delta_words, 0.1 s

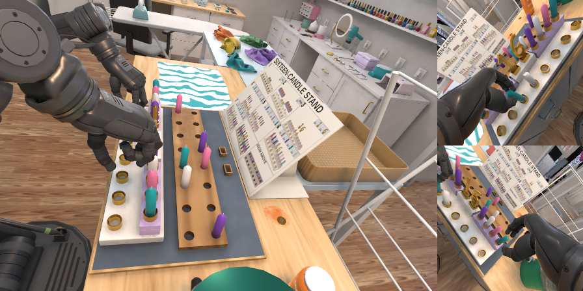R -95 292 288, 0 100 0, 82 0 57, 29, tips 15 25 124, 24 68 125, 6 69 125, -10 40 66, -22 39 60. L -177 390 586, 2 100 -1, -97 2 26, 12, tips 15 -34 124, 24 -60 125, 6 -62 125, -10 -42 56, -22 -42 51. Base. Camera 508, 13 62 77, 98 -20 0

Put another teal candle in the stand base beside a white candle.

R right 0 close 1t499501500i500500500m500499500r500500500l500500500 L down 12 near 1 tipaway 0 close 1t500501500r500500500l500500500 B500500500
